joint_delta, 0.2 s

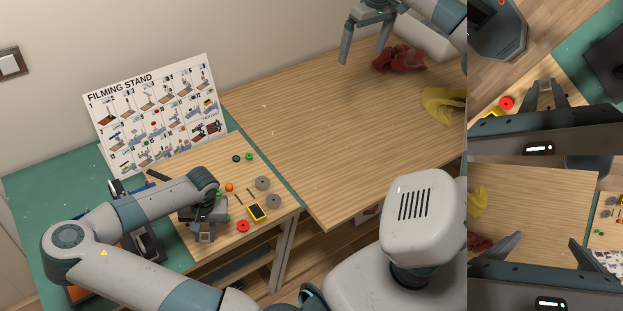R joints 123 40 -108 64 -70 104 -158, 682 -399 348, 0 0 -100, 0 100 0, 128. L joints 98 47 -108 126 87 -77 53, 484 216 29, 0 0 -100, 44 90 0, 31. Torso joints 620. Camera -92 431 1123, 57 -30 -76, -44 -90 2

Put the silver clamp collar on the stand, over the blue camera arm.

L500500500499501500499490
